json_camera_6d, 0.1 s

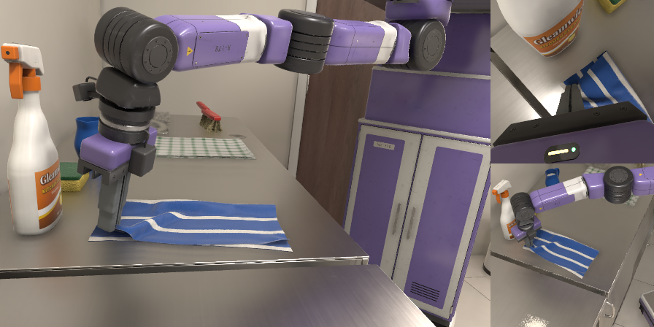R -202 84 560, -28 86 42, 29 -34 89, 2. Camera 1182, 8 -96 -28
{"arm": {"position": [-0.202, 0.084, 0.560], "rotation": [-0.917, -0.369, 0.151, 0.286, -0.343, 0.895], "gripper": 0.002}}

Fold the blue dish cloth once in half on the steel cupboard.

{"arm": {"position": [-0.202, 0.073, 0.560], "rotation": [-0.917, -0.368, 0.152, 0.287, -0.344, 0.894], "gripper": 0.003}}
